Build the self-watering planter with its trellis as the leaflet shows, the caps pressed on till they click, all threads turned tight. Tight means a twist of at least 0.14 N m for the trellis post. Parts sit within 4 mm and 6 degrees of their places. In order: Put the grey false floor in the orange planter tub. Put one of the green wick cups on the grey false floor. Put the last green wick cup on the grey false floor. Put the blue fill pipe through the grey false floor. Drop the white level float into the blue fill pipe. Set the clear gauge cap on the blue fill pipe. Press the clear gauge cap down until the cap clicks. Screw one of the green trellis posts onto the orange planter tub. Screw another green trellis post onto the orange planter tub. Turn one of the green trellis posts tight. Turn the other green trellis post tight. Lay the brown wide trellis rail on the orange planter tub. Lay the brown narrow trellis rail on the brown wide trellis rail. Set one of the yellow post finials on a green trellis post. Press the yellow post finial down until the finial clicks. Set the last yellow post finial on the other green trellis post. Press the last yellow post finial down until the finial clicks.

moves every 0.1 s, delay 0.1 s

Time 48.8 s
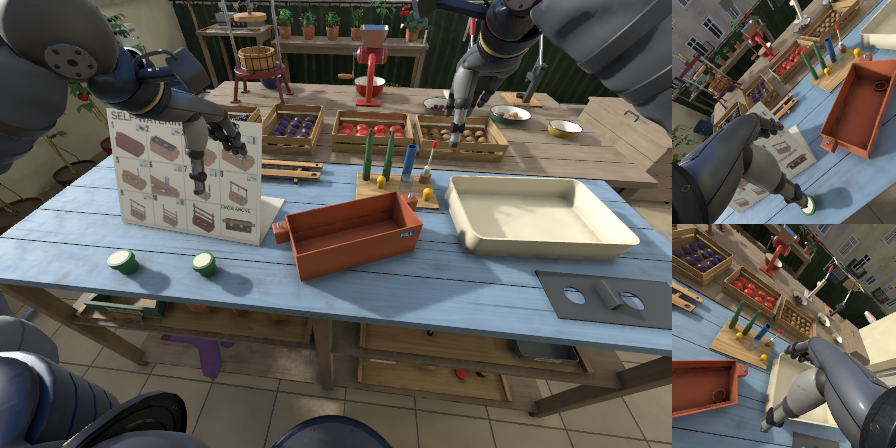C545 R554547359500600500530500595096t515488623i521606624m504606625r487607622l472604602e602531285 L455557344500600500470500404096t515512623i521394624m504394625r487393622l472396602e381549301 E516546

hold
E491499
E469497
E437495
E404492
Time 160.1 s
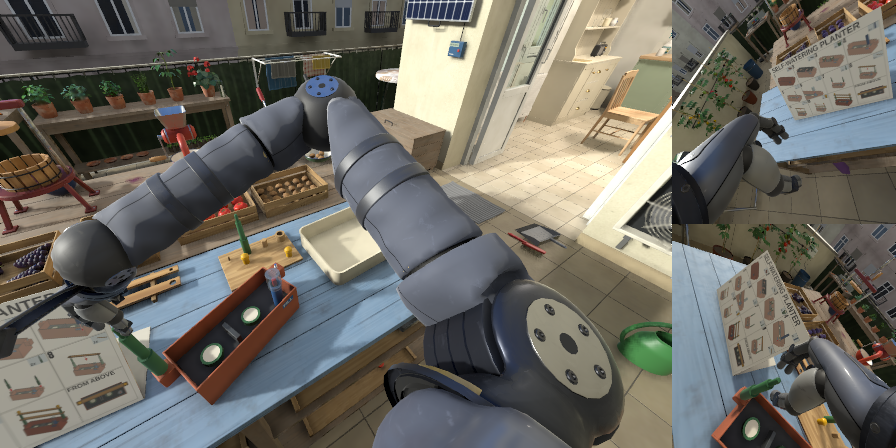C540 R410595307497600500406497535033t515523625i524571626m506571625r490540566l479539560e499526342 L364583215501600500577500436058t515490625i523417625m506417625r490460566l478461559e412544125 E454540

R506494544500506500500e522500511
R506504550500506500500e521506512
R506509551500507499500e518509511
R506510550500507499500e517510510
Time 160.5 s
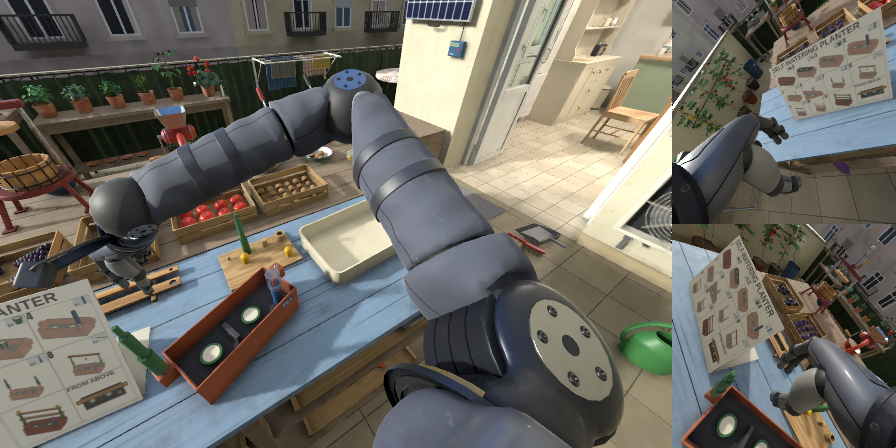C540 R413593326497600500410498544034t515522625i524572626m506571625r490540566l479539560e508525346 L364583215500600500577500436058t515490625i523417625m506417625r490460566l478461559e412544125 E454540

R506511549500507500500e515511509
R507511549500507500500e514510508
R507510550500507500500
R507511550500507500500
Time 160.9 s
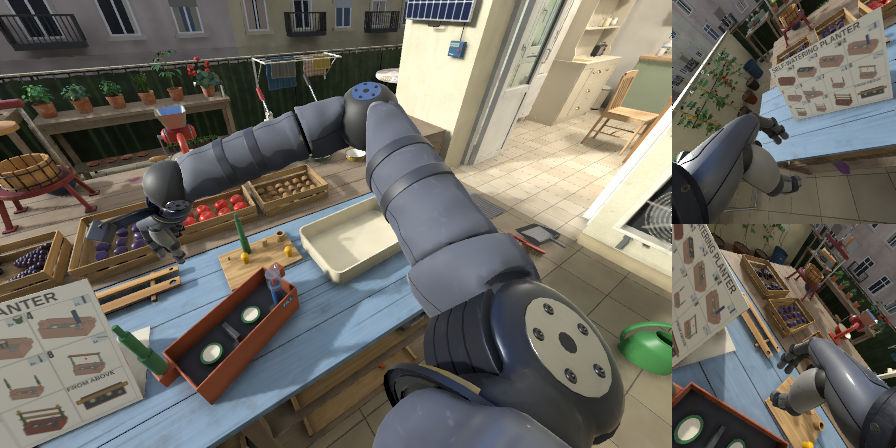C540 R416597348498600500415498553034t515522625i524572626m506571625r490540566l479539560e515529350 L364583215500600500577500436058t515490625i523417625m506417625r490460566l478461559e412544125 E454540

R506511550500507500500
R506510550500507499500
R506510550500507499500e501509502
R506510549501507500500e498510502
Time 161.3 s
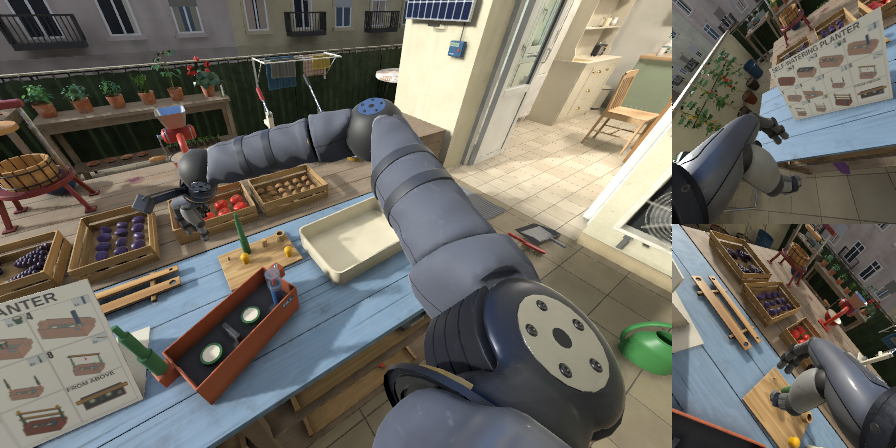C540 R420602371499600499422500562034t515522625i524572626m506571625r490540566l479539560e518535352 L364583215500600500577500436058t515490625i523417625m506417625r490460566l478461559e412544125 E454540

R506510550501507500500e496511501
R506511550500507500500
R506511549500507500500
R506513548501507500500
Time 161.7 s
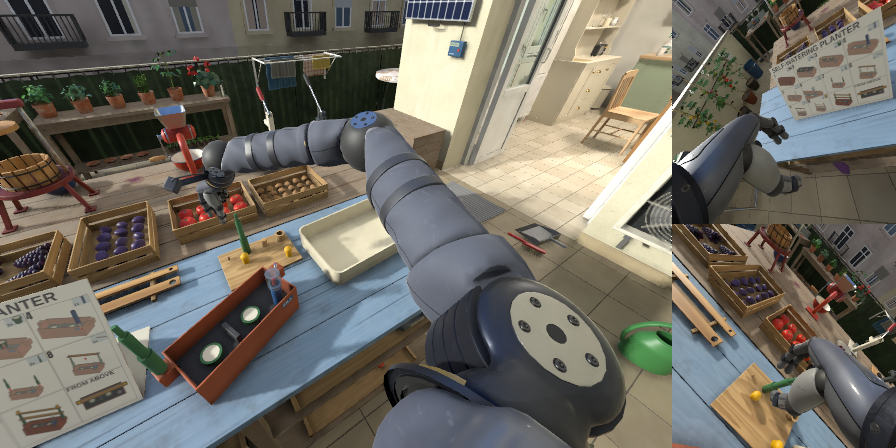C540 R423607393500600499429500570034t515522625i524572626m506571625r490540566l479539560e517540353 L364583215500600500577500436058t515490625i523417625m506417625r490460566l478461559e412544125 E454540

R505516542501506500500
R503517530500505500500
R502516518500504500500
R501514508
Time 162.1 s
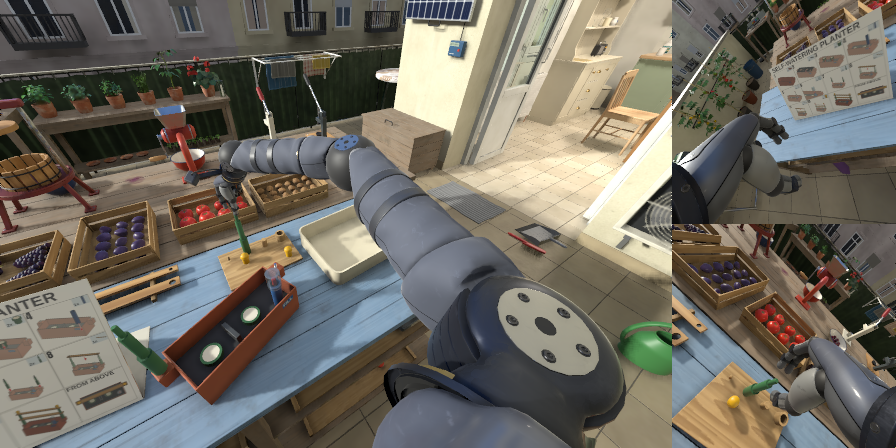C540 R425614409500600499435501576034t515522625i524572626m506571625r490540566l479539560e511549352 L364583215500600500577500436058t515490625i523417625m506417625r490460566l478461559e412544125 E454540

R500510502501501500500
R500506501
R500503500
R500501500
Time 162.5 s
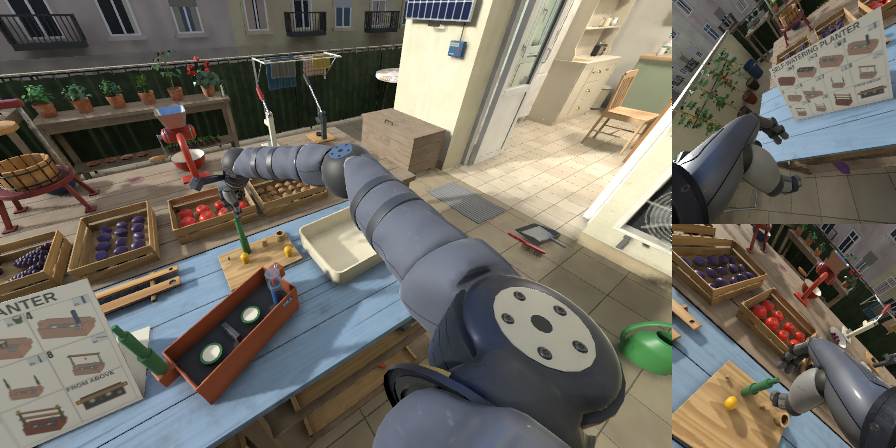C540 R425618410500600500436500577034t515522625i524572626m506571625r490540566l479539560e508552351 L364583215500600500577500436058t515490625i523417625m506417625r490460566l478461559e412544125 E454540

hold
hold
R500509499
R500517499e497505498
R500519500
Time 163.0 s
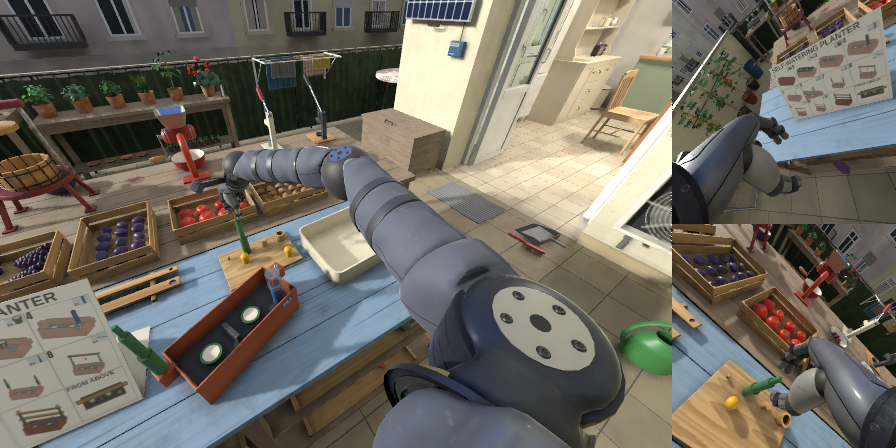C540 R425621410500600500436500577034t515522625i524572626m506571625r490540566l479539560e508553351 L364583215500600500577500436058t515490625i523417625m506417625r490460566l478461559e412544125 E454540

R500518500t500505500i500495500m500496500
R500517499t500506500m500495500
R500513500t500506500i500494500m500495500
R500508500t500505500i500494500m500495500
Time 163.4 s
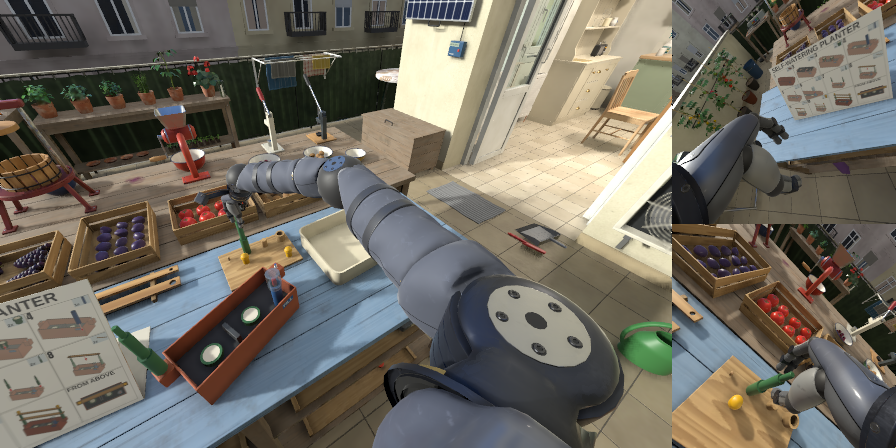C540 R425629410500600500436500577025t515527625i524567626m506567625r490540566l479539560e506557350 L364583215501600500577500436058t515490625i523417625m506417625r490460566l478461559e412544125 E454540

Rt500504500i500494500m500495500
Rt500504500i500494500m500495500
Rt500505500i500494500m500495500
Rt500505500i500494500m500495500
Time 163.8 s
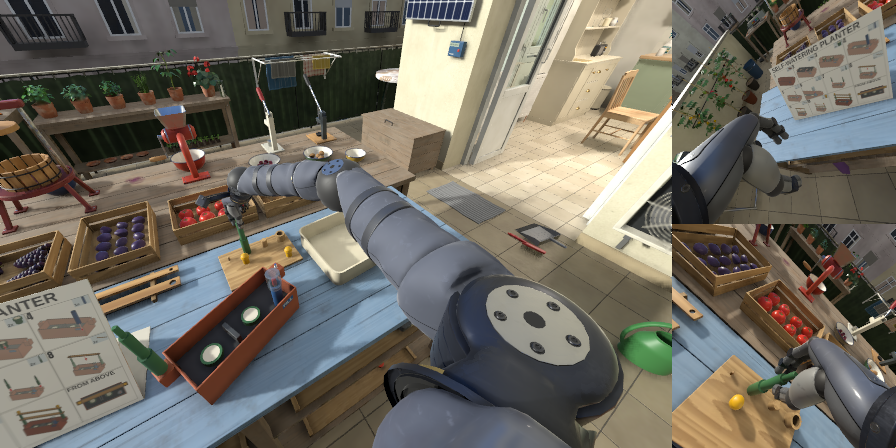C540 R425630410500600500436500577014t515532625i524560626m506561626r490540566l479539560e506559350 L364583215500600500577500436058t515490625i523417625m506417625r490460566l478461559e412544125 E454540

Rt500502499i500498499m500499499
Rt501508497i499496498m500497498r500500499l500500499
Rt502515495i498494497m500494497r500500497l501500497
Rt502518494i498492497m500492497
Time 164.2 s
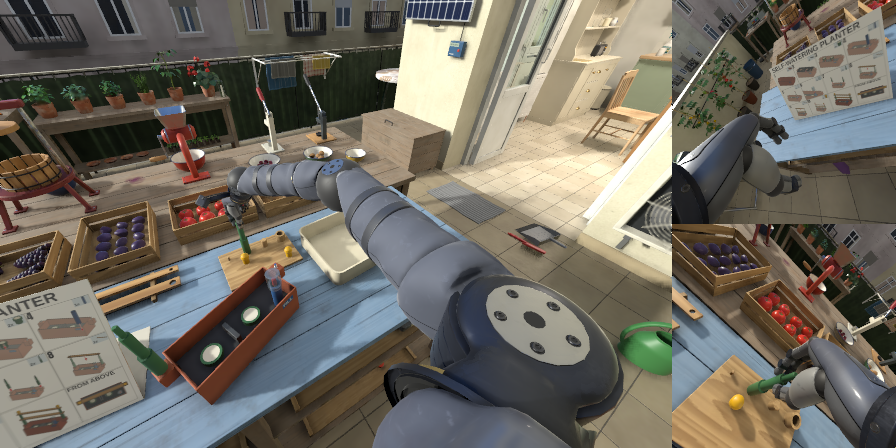C540 R425630410500600500436500577011t515533624i524558625m506560625r490540565l479539559e506559350 L364583215500600500577500436058t515490625i523417625m506417625r490460566l478461559e412544125 E454540

Ri498491497r500500497l501501497
R500498500r500500497l501500497
R500491500r500500497l500500498
R501481499r500500497l500500498
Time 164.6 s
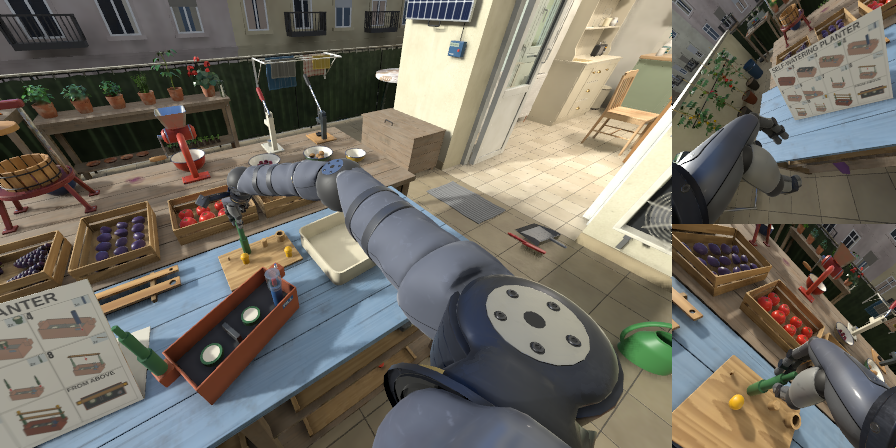C540 R425629410500600500436500577010t515534624i524558625m507560625r490540561l479539555e506559350 L364583215500600500577500436058t515490625i523417625m506417625r490460566l478461559e412544125 E454540

R505469496500499500500
R510461491500498500500r500501497l500501498
R520461483500497500500e536467510
R528467475500495499500e543468509
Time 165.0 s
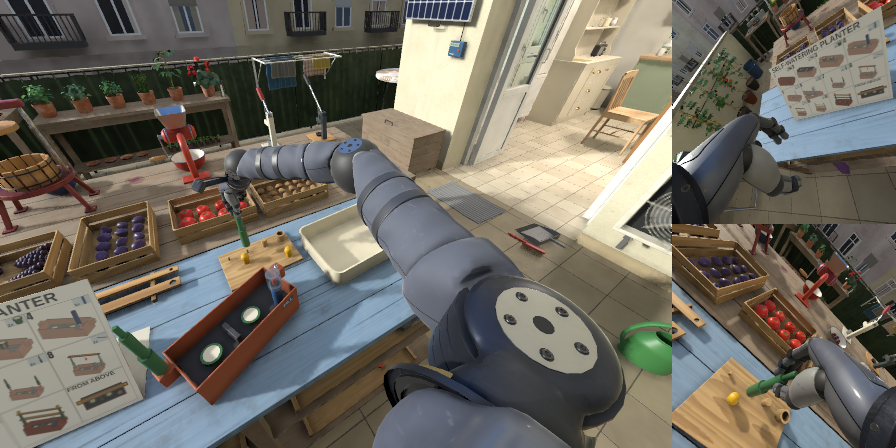C540 R428615407500600500434500576010t515534624i524558625m507560625r490541558l479540553e513551352 L364583215501600500577500436058t515490625i523417625m506417625r490460566l478461559e413544125 E454540

R532473471499495499500m499492496r499501499l500501499e546474506
R533475470499496499500e546480503
R534476469499496499500e546483500
R534477469499495499500r500501499l500501499
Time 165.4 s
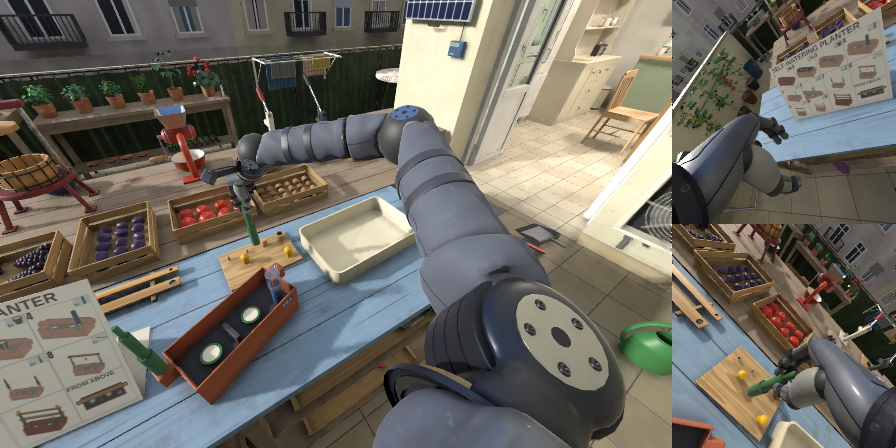C540 R442603394500600500430500571010t515534624i524558625m506559625r490542557l478541552e532538355 L364583215501600500577500436058t515490625i523417625m506417625r490460566l478461559e412544125 E454540

R533478469499495499500
R532481470498496500500
R526493476498496500500
R518504483499497499500
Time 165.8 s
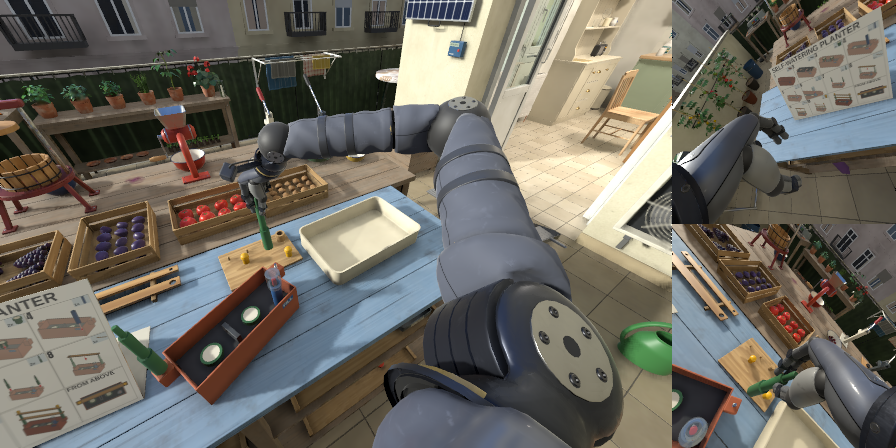C540 R456594381500600499425501566010t515534624i524558625m506559625r490542556l478542551e552535353 L364583215501600500577500436058t515490625i523417625m506417625r490460566l478461559e412544125 E454540

R509510491e509500498
R503511498
R500508500
R500506500
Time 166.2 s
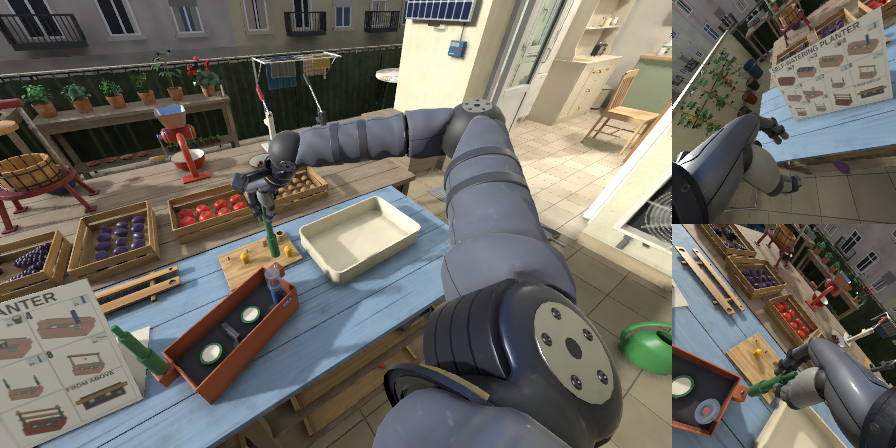C540 R460598377501600499424502565010t515534624i524558625m506559625r490542556l478542551e557536352 L364583215501600500577500436058t515490625i523417625m506417625r490460566l478461559e412544125 E454540

R500503500
hold
hold
hold
hold
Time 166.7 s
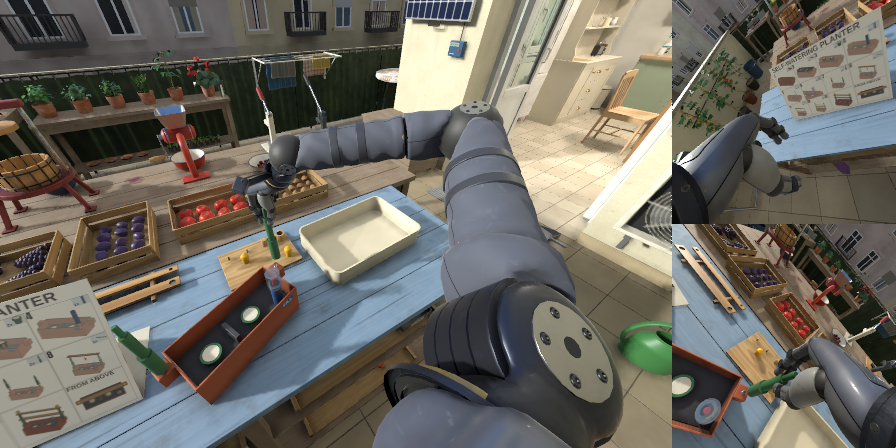C540 R459599377501600499424502565010t515534624i524558625m506559625r490542556l478542551e557536352 L364583215500600500577500436058t515490625i523417625m506417625r490460566l478461559e412544125 E454540

R500500494500500501500
R500502489500500502500
R500506491
R500509496500500501500
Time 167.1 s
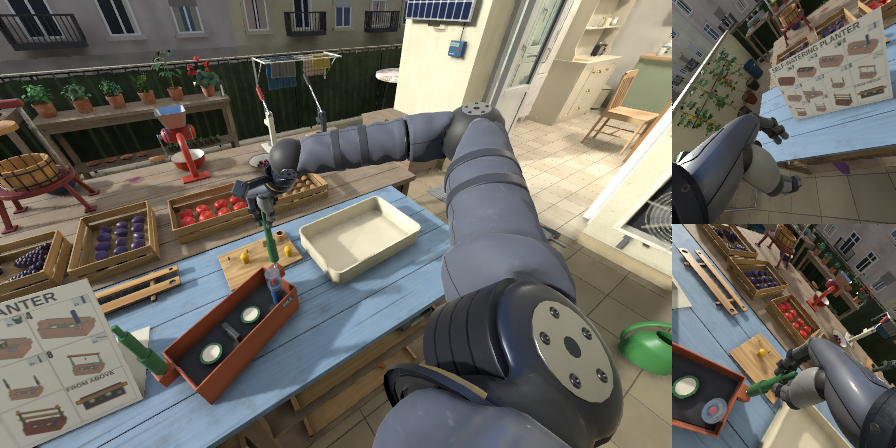C540 R459600374499600499424500565010t515534624i524558625m506559625r490542556l478542551e557537352 L364583215500600500577500436058t515490625i523417625m506417625r490460566l478461559e412544125 E454540

R500507499
hold
hold
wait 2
R501501500
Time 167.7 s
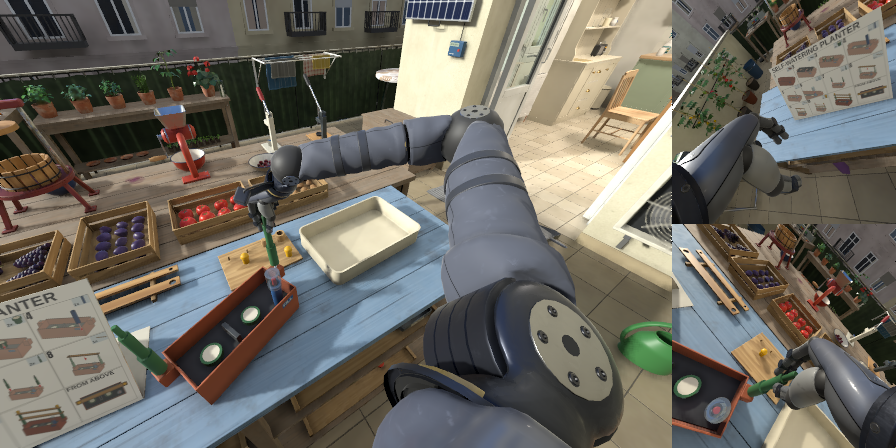C540 R459602374499600499424500565010t515534624i524558625m506559625r490542556l478542551e558538352 L364583215500600500577500436058t515490625i523417625m506417625r490460566l478461559e412544125 E454540

R501504500
R500507500
R500508500
R500508499
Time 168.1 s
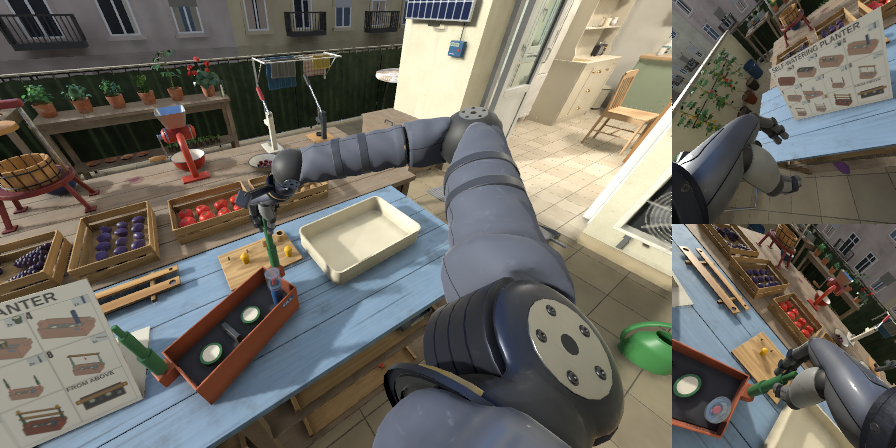C540 R459604374499600499424500565010t515534624i524558625m506559625r490542556l478542551e558538352 L364583215500600500577500436058t515490625i523417625m506417625r490460566l478461559e412544125 E454540

R500505499
hold
hold
L505500510t500492500i500508500m500509500
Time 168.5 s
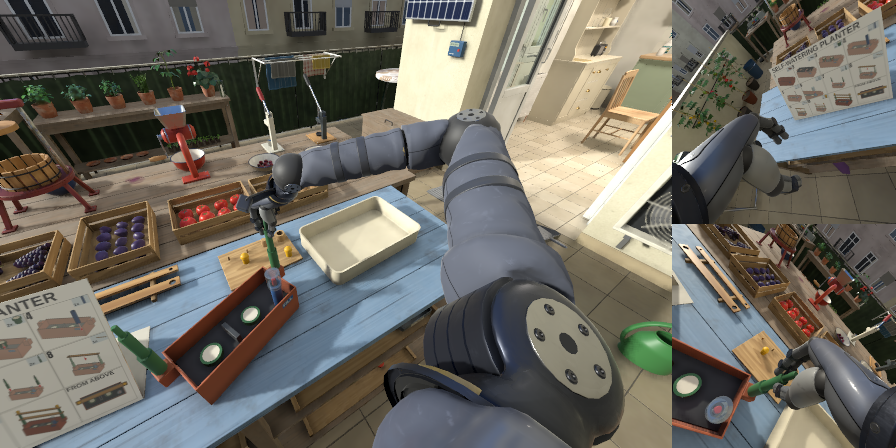C540 R459606374499600499424500565009t515534624i524558625m506559625r490542556l478542551e557539352 L364583215500600500577500436058t515490625i523417625m506417625r490460566l478461559e412544125 E454540

L511501521t500488500i500512500m500512500
L516502533t500493500i500507500m500503500
L519501541t500495499m500502499
L522501545t500498500i500502500m500503500
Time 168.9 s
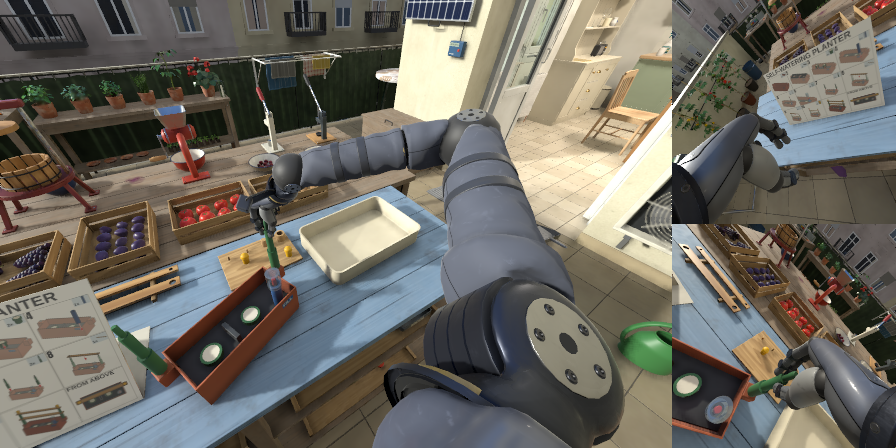C540 R459606374499600499424500565009t515534624i524558625m506559625r490542556l478542551e557539353 L369583226500600500577500436040t515481625i523426625m506425625r490460566l478461559e405546130 E454540

L522502546t500497499i500503499m500503499
L522502546t501489498i500507499m500506499r500500498l501500498
L523502546t500497500i500501500m500501500r499500500l501500500e464516555
Rt501516495m500493498r500501500 L523501546500501500500t501492499i500504500m500504500r500500499l500500499e469515558
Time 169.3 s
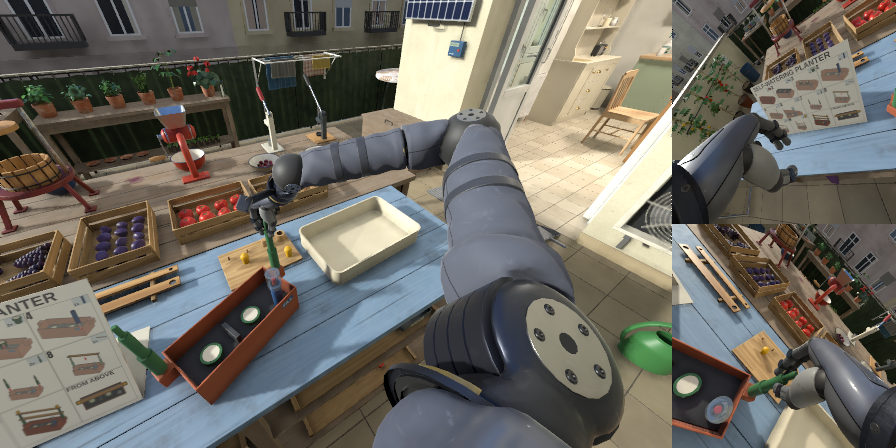C540 R459606374499600499424500565009t515534624i524558625m506559625r490542556l478542551e557539352 L380584246501600500577500436027t515473623i523431625m506430624r490460565l479461558e387555150 E454540

L523501546t499505501i500498501m500498501r500500501l500500501e475512562
L523502545
L522502546i500497500r500500501
L522502546
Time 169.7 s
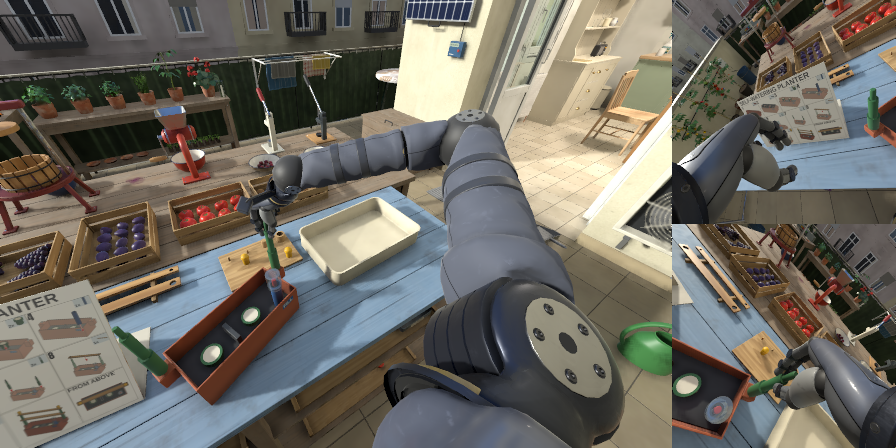C540 R459607374499600499424500565010t515534624i524558625m506559625r490543556l478542551e557540352 L390586266501600500576499435032t515476624i523430626m506429625r490460566l479461559e377561177 E454540

L523501546t500501500
L523502545e501499556
L523502545e504488552
L522503545e507488549
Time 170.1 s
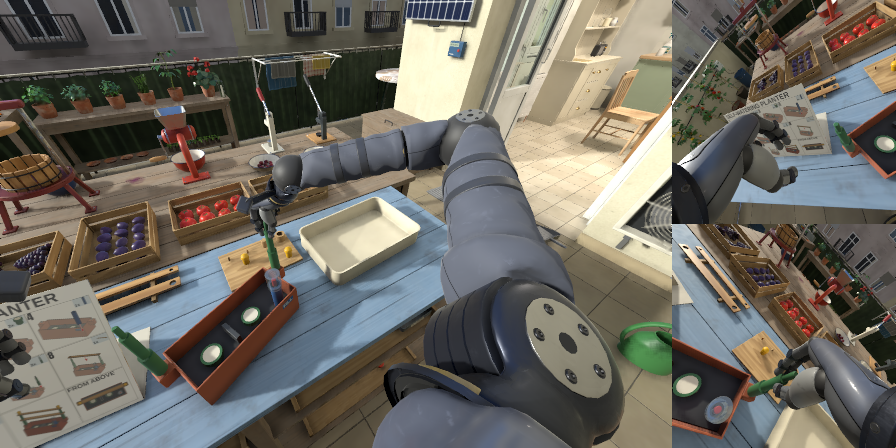C540 R459607373499600499424500565010t515534624i524558625m506559625r490543556l478542551e557539352 L401586287501600499576499435034t515478624i524429625m506429625r490460566l479461559e375563204 E454540

L521505543e510495545
L517510534
L511514522
L506514511
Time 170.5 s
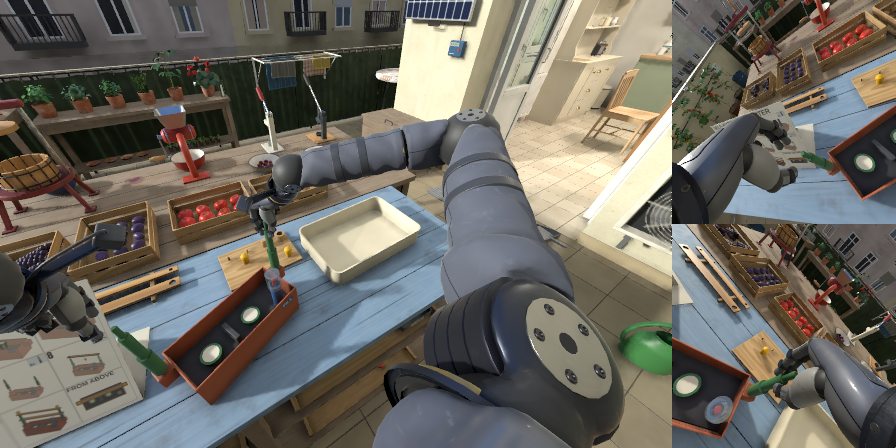C540 R459606373499600499424500565010t515534624i524558625m506559625r490543556l478542551e557539352 L409589303500600499576499435034t515478624i524429625m506429625r490460566l479461559e380560223 E454540

L502511504
L500508501
L500505500
hold
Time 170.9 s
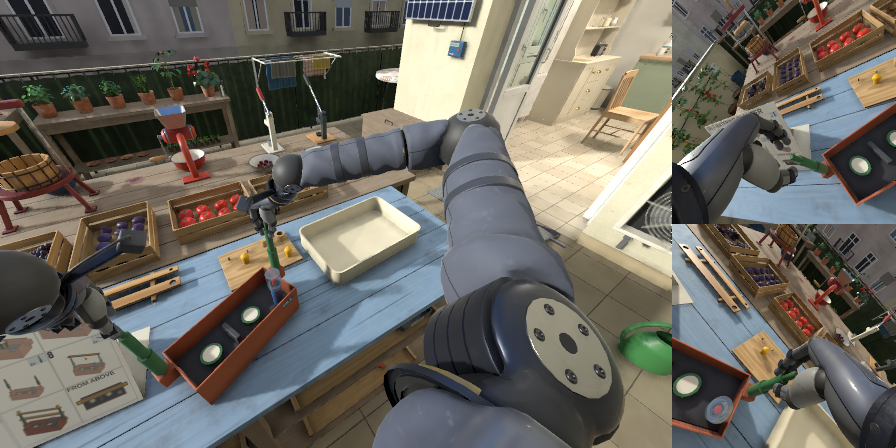C540 R459606374499600499424500565010t515534624i524558625m506559625r490543556l478542551e557539352 L411594306500600500576499435034t515478624i524429625m506429625r490460566l479461559e381563226 E454540

hold
L500500499
hold
L500501500
L500508499
L500516499
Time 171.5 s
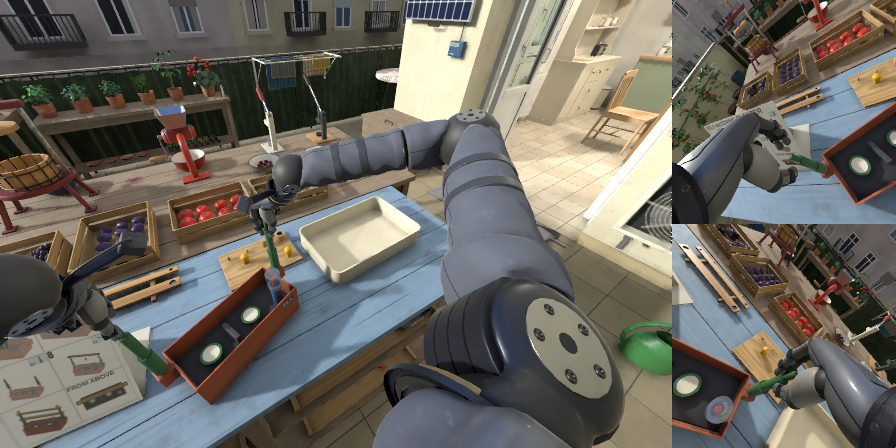C540 R459606374499600499424500565010t515534624i524558625m506559625r490543556l478542551e557539352 L411595305500600500576500435034t515478624i524429625m506429625r490460566l479461559e381563226 E454540

L499519499
L499520499t500496500i500503500m500504500
L500518500t500495500i500504500m500505500
L501515500i500504500m500505500
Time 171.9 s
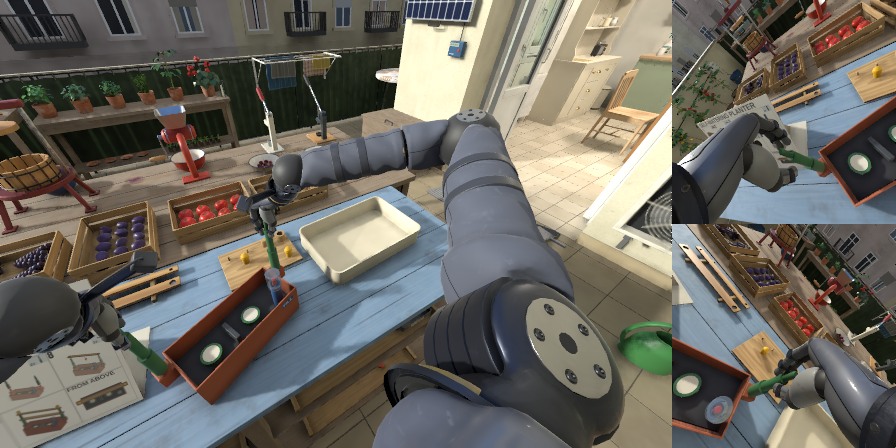C540 R459606374499600499424500565010t515534624i524558625m506559625r490543556l478542551e557539352 L410603305500600500576499435030t515476624i524430625m506431625r490460566l479461559e381568225 E454540

L500508500t500496500i500504500m500505500
Lt500497500i500504500m500505500
Lt500496500i500504500m500505500
Lt500496500i500504500m500505500
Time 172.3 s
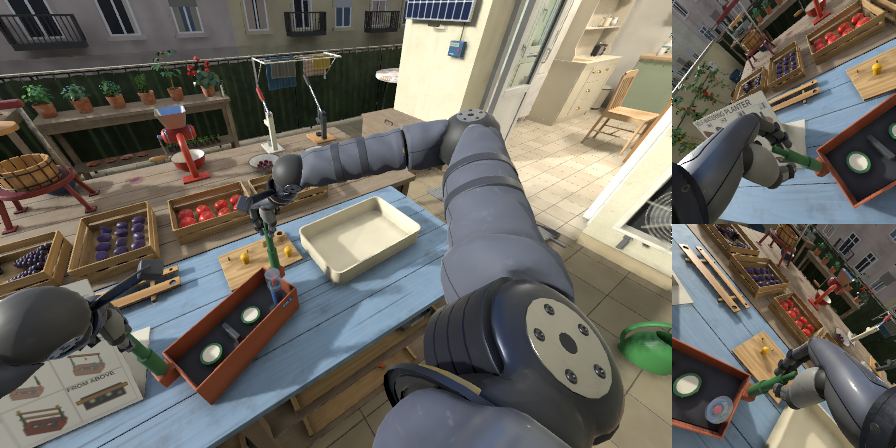C540 R459606374499600499424500565010t515534624i524558625m506559625r490543556l478542551e557539352 L410606305500600500576500435019t515471624i524435625m506437625r490460566l479461559e382570224 E454540

Lt500496500i500504500m500505500
Lt500496500i500505500m500506500
Lt500496500i500499500m500500499
Rm499492496 Lt500497499i500502499m500502498
Lt501491497i499505498m500505497r500500498l500500499
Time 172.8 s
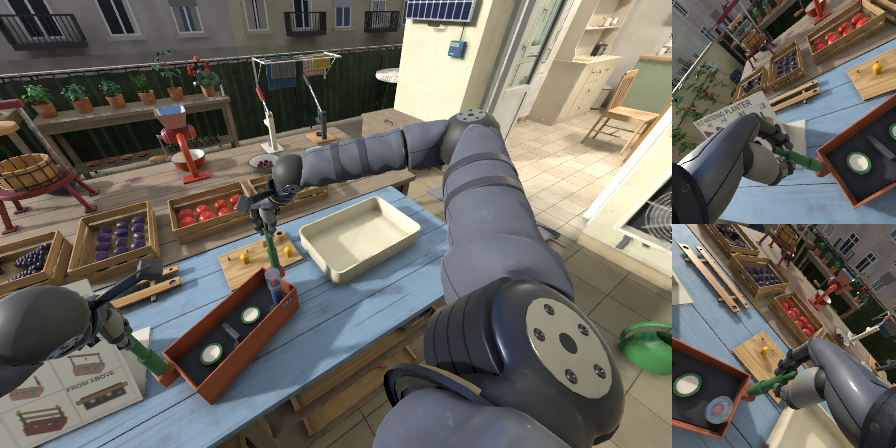C540 R459606373499600499424500565010t515534624i524558625m506559625r490543556l478542551e557539352 L410606305500600500576500435012t515467625i524438626m506441626r490460566l479461559e382570224 E454540

R500500500500501500500 L500500500500502500500t501486495i499509497m499509496r500500497l501500497
R500500500501508499500 L500500500500512500500t502485494i498509497m499509496r500500497e495496489
R501501499501518499500 L500500499500524500500r500500497l501499497
R501501499501528499500 L500500499500537500500t501485495m500508497r500500497
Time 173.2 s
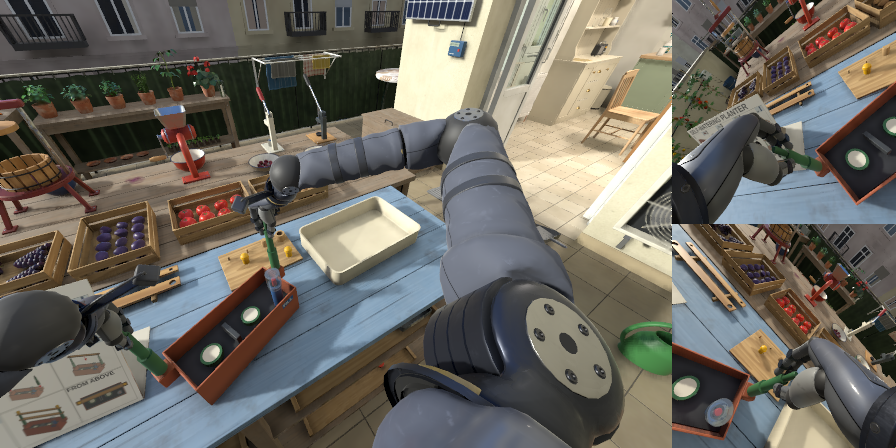C540 R459606373500600499430500571009t514534624i524558625m505559625r490543556l478542551e556539352 L410606305500600499567499426009t516465624i524439625m506443625r490460563l479461557e381569222 E454540

R500501499500536499500e471492503 L500500499500547500500i499509497m500507497r500500497l500500498
R500501499500538500500 L500500499501550499500r500500497l500500498e492489469
R500501500500536500500 L499500499501548499500e493476479
R500501500500534499500 L499500500501545500500r500499498l500499498e495476489
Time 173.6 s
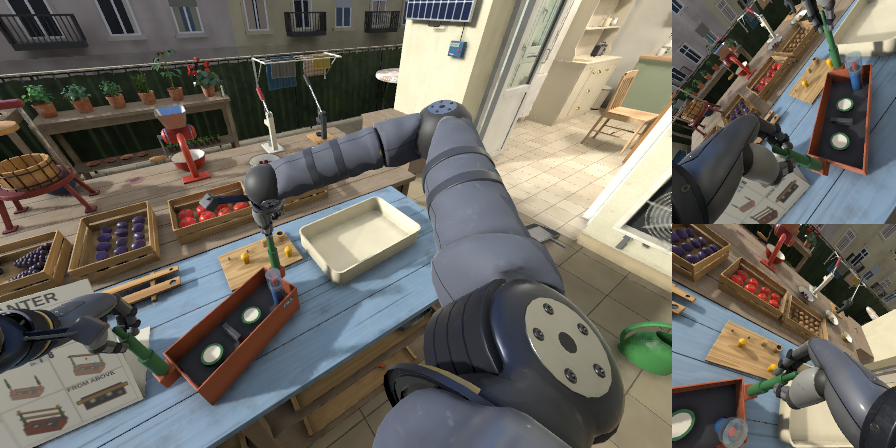C540 R459607373499600500475500597009t514534624i524558625m505560625r490543556l478542551e546537354 L411607305500600499505499400009t516465624i524439625m506443625r490460559l479460554e377566209 E454540

R500501500500533499500 L499500500500543500500
R500501500500532499500 L499500500500542500500
R500501500500533500500 L499500500500543499500t499486495i498510497m500507497r500499498l500499499
R500501500500534500500 L498500500500546499500
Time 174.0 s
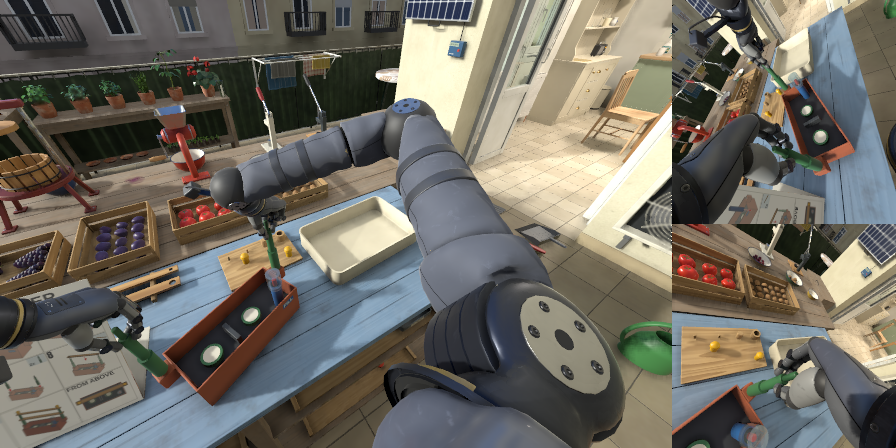C540 R459606373500600500525500597009t514534624i524557625m505559625r490543556l478542551e532536354 L410606305500600500443500418009t516465624i524439625m506443625r490459558l478459552e376561209 E454540

R500501500500536500500e468502495 L499500500500549500500
R499501500500539499500 L499501500500552500500r499498499l500500499
R499501500500540499500 L499501500499554500500
R500501501500540500500e472501492 L499501500499554500500e522491550
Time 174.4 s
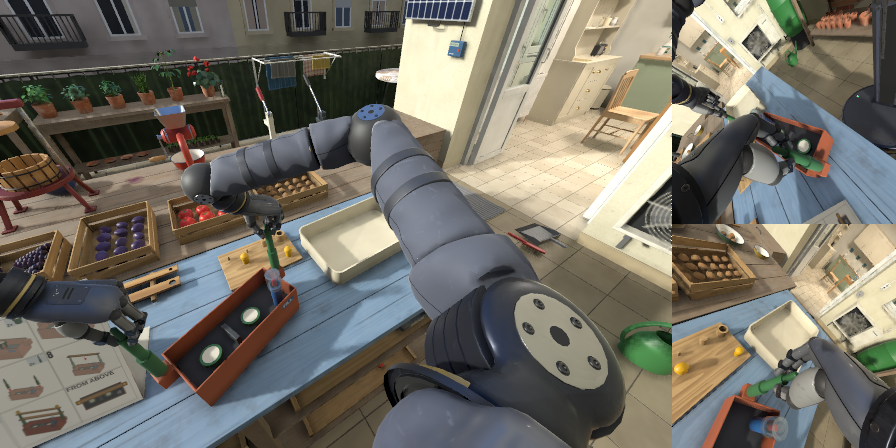C540 R459606373500600500574500567009t513534624i524557625m505559625r490543556l478542551e519537353 L410606305501600500402501480009t516465624i524438625m506443625r490458556l478458551e380565223 E454540

R500501501500540500500e474495490 L500501500500553501500
R499501501500540500500t504517494e477500491 L500501500500553501500e525480543
R499501501500533500500 L499500500500545500500e522475535
R499501501500524500500t504514495i499494497m500493497e488499494 L499500500500533500500t499488496i499508498m500506498e515476522
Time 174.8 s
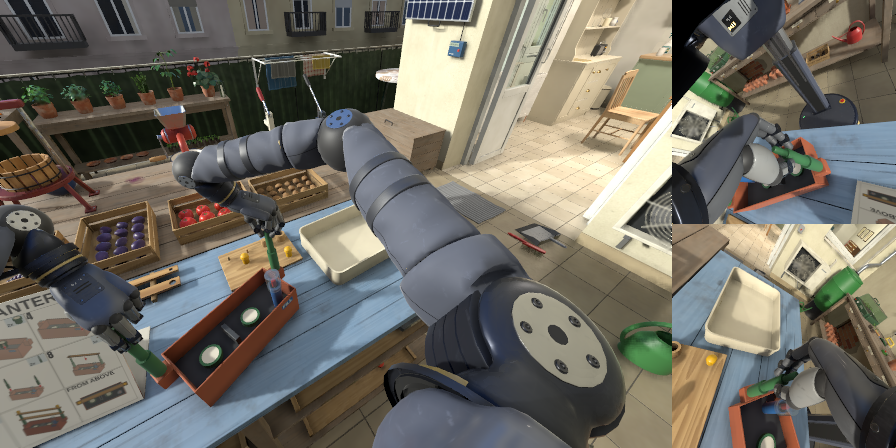C540 R459607374500600500599500514009t513534624i524557625m505560625r490543556l478542551e507538349 L410607306501600500417501556009t516465624i524439625m506443625r490457556l478458551e391560244 E454540

R499501501500514501500t501506499i500497499m500497499 L499500500500518501500t499495499i499503499m500503499
R499500501500505501500t500499500i500501500m500501500 L499500499500506501500t500501500i500499500m500499500
Rt500498500i500502500m500501500 Lt500501500i500498500m500498500
Rt500497500i499503500m500502500 L499500500500500500500t500502500i500497500m500497500
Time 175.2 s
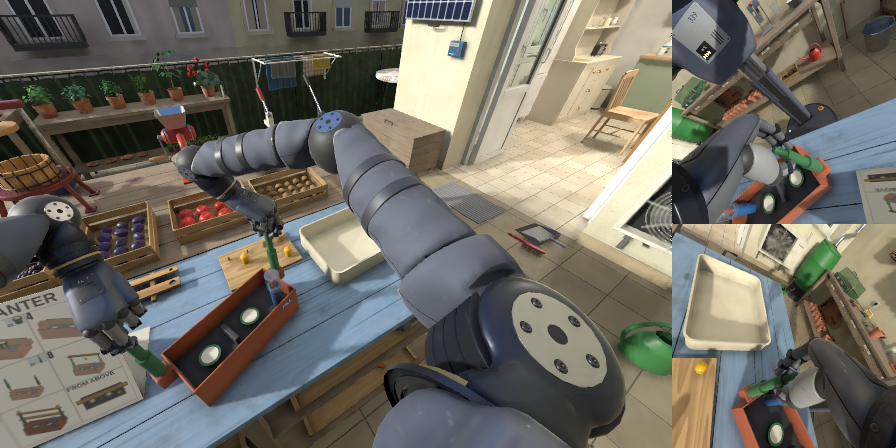C540 R459607374500600500600500496012t513533624i524558625m505561625r490543556l478542551e504538348 L410606306500600500432500574012t515467624i524438625m506442625r490457556l478458551e395553250 E454540

Rt500496500i500504500m500503500 Lt500503500i500496500m500496500
Rt501494500i500508500m500507500r500498503l500499503 Lt500506500i500495500m500491500r500502504l500501503
Rm501507500r500499503 Li500497500m500491500r500501504
Rt502498500m501503500r500498506l501498506 Lm500495500r500502507l501502506
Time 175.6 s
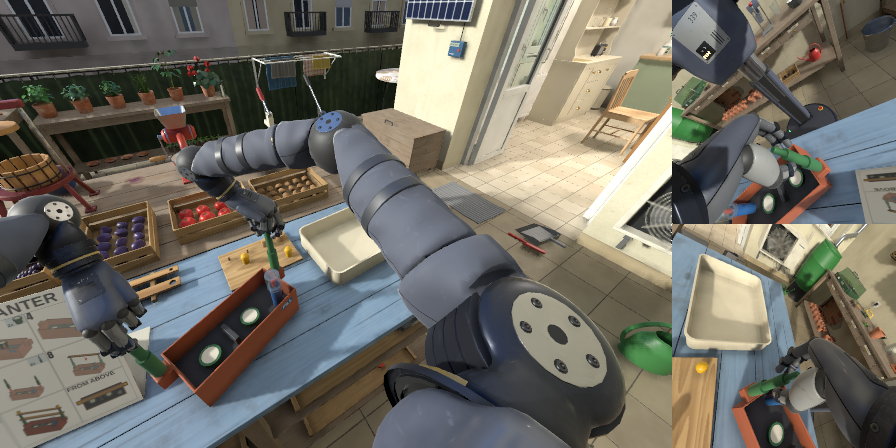C540 R459607374500600500600500496023t513527624i524565625m505567625r490542558l478541552e504538348 L410606306500600500432500574022t515471624i524433625m506435625r490458558l478459552e396553250 E454540

Rr500500504l500499503 Lm500499500l501500503
R500500499500499500500m500498500r500500504l500500503 Lm500501500r500500503l500499503
R500500499500492500500m500499500r500500502l500500502 L500500500500492500500r500500502l500500502
R500500500500481500500r500500502 L500500500500482500500r500500502l500500502
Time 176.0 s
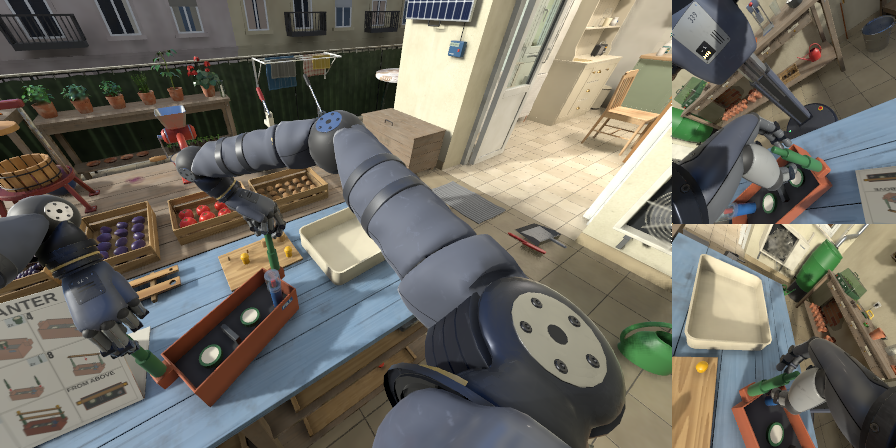C540 R459607374500600500600500498026t515526624i524567625m506568625r490541563l478540557e504538348 L410606306500600500431500572026t515473624i524433625m506432625r490459563l478459557e395553250 E454540

R501499500500468500500r500500502e512488503 L500500499500470500500e484501480
R501499499500458500500l501500501 L500500498500459500500r500500502l501500501
R501499498500453500500r500499501e524482504 L499500498500454500500e476502462
R501499498500451500500r500499501 L500500499500453499500
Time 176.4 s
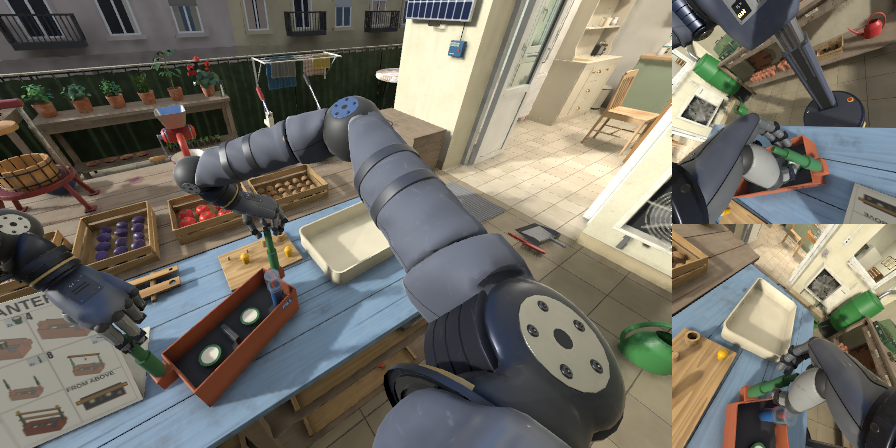C540 R459607374500600500587500549026t515526624i524567625m506567625r490541565l479540559e510533349 L410607305500600500404500530026t515473624i524433625m506432625r490459566l478460559e389554241 E454540

R501500499500451500500l500499501 L501499499501453499500l500501501e478497456
R501501500500452501500e541501510 L501499499501453500500
R501500500500452501500 L501499499500453500500
R501499499500452501500e548510508 L501499500500454500500
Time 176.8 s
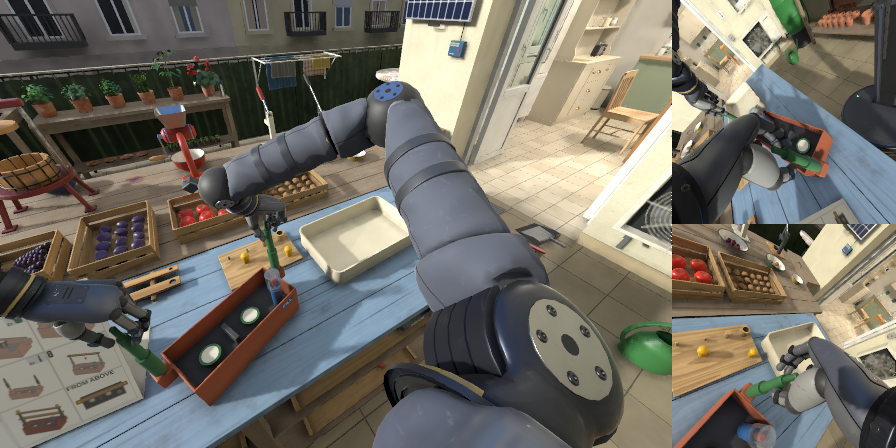C540 R459607373500600500530500595026t515526624i524567625m506567625r490540566l478539560e525530352 L410606305500600499409499459026t515473624i524433625m506432625r490459566l478461560e380553223 E454540

R502500499500455500500 L501500499501457500500
R502500501500459500500 L501499499501460499500e497476477
R501500501500462500500 L501500499501463499500
R500500501500465501500 L501500500500467500500
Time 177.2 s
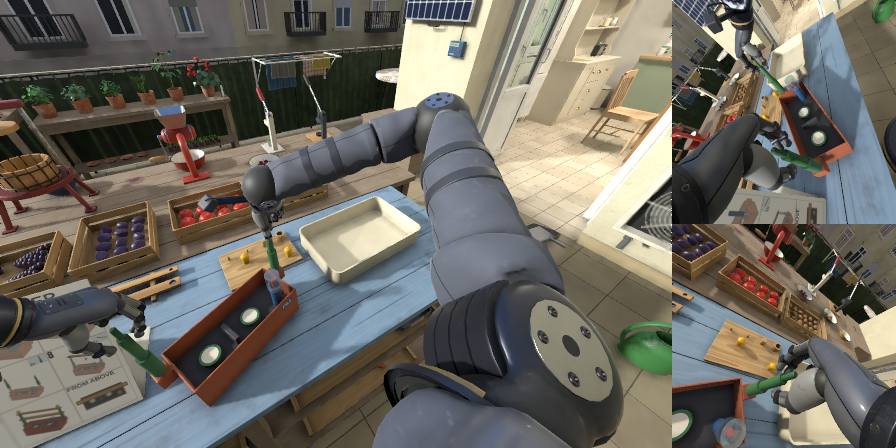C540 R459607373500600500463500593026t515526624i524567625m506567625r490540566l478539560e544534354 L410607305500600500451500413026t515473624i524433625m506432625r490459566l478461560e376545211 E454540

R501501501499468501500 L501500500500469499500
R501501501499469500500 L501500500500470499500e501494500
R501500501500468500500 L501500500500469500500e498516503
R500500501500468500500 L499500501500468500500e497527506
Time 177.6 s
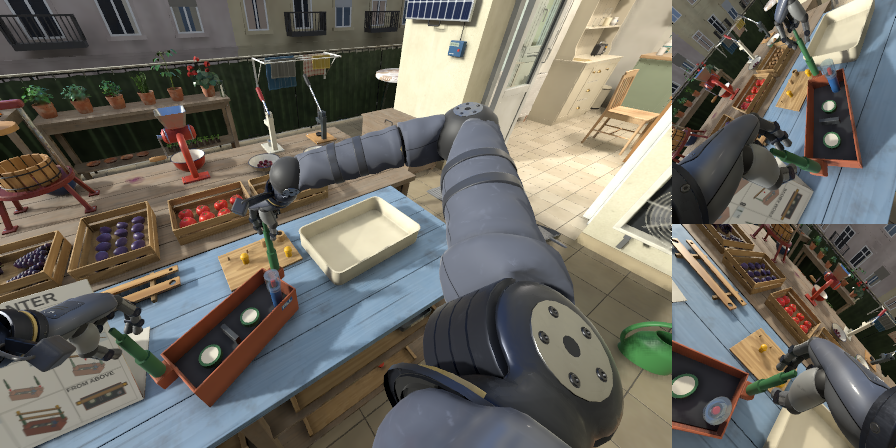C540 R460607373500600500423500564026t515526624i524567625m506567625r490540566l478539560e555537352 L410607305501600500496500400026t515473624i524433625m506432625r490459566l478461560e377536209 E454540

R500500501500468500500 L498500501500468500500
R500500501500468500500e504512501 L499500501500469500500
R500500501500468501500e501522503 L501499501500470500500
R501500501500467501500e497527504 L502499501500469500500
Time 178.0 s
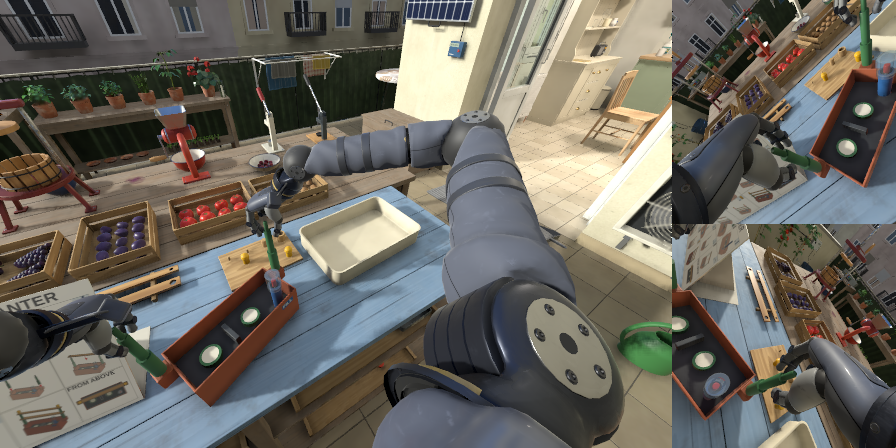C540 R460607374500600500402500521026t515526624i524567625m506567625r490540566l478539560e559540352 L410607305501600500543500410026t515473624i524433625m506432625r490459566l478461560e377543214 E454540

R501500501500462500500e489528505 L501500500499465500500
R500501500500458500500t500502500i500498500m500497500 L500501500499461500500t500499500i500503500m500503500
R499501500500455500500t500505500i500496500m500495500 L500501501499457500500t500496500i500505500m500505500
R499499500500453500500i500496500m500495500 L500501501500455500500i500505500m500505500
